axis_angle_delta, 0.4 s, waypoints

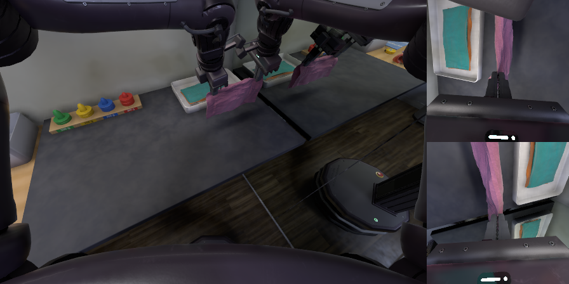R 685 -167 177, 35 -6 -94, 85 44 29, 2. L 598 -2 177, 35 -5 -94, -85 -44 -29, 2. Base. Head 0 52. Camera 132 -1 492, 61 0 -79, 0 -100 0

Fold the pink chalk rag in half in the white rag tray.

right position: 3.3 2.5 0.3; rotation: 0.47 -0.88 0.04 8.7; gripper: 0.1
left position: 3.2 2.4 0.4; rotation: 0.48 -0.88 0.04 8.8; gripper: 0.0
base: 0.1 0.0 0.0
head: -0.1 0.0
